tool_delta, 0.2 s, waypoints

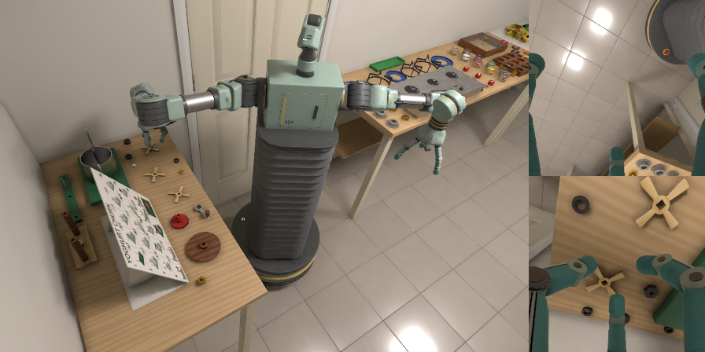R -408 990 1086, 0 100 0, -93 0 -37, 46, tips 0 -31 147, 27 15 146, -27 16 147. L 642 827 898, 0 100 -1, -100 0 -3, 142, tips 0 82 147, 71 -41 147, -71 -41 147. Base. Camera 1113, 5 73 68, 100 -7 0

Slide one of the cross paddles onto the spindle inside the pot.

R563530550500500501499t500500500i501500501m500500500 L500500500500499500500 B500499500
